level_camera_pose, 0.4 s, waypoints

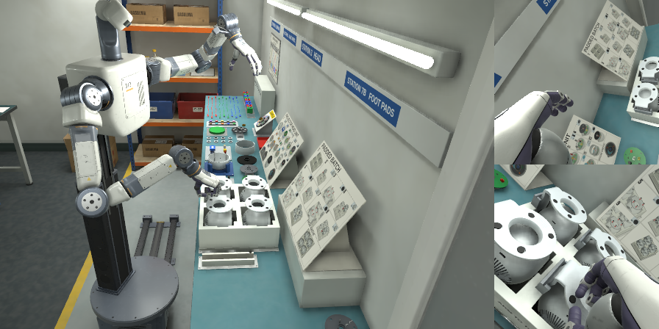R -122 752 1135, -3 100 -1, 97 4 26, 5, tips 17 33 106, 18 61 108, 6 44 74, -10 41 66, -22 39 59. L -5 357 1564, 0 100 0, -81 0 59, 96, tips 15 21 118, 21 -114 119, 4 -115 121, -13 -115 117, -28 -113 96. Base. Camera 929, 2 47 88, 100 -4 0
R469688534497600499597504526005t500500500i500500500m500500500r500500500l500500500 L499589641500600500419500559096t500500500i500500500m500500500r500500500l500500500 B500500500

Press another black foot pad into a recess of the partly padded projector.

R469689534496600499596505526004 Li500499499m500499499r500501500
